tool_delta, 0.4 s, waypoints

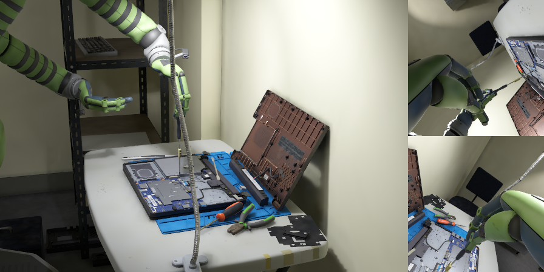R -65 395 1379, 12 93 -33, 33 -36 -87, 1, tips 17 33 147, 24 48 142, 6 50 141. L -223 397 1513, 98 0 -18, 18 -1 98, 26, tips 15 -20 147, 23 -62 144, 7 -62 144. Camera 597, 0 31 95, 100 0 0

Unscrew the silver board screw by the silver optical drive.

R503497501501482548499t500514499i497490495m500493497 L500500500500500500501t500501500i500500500m500500500
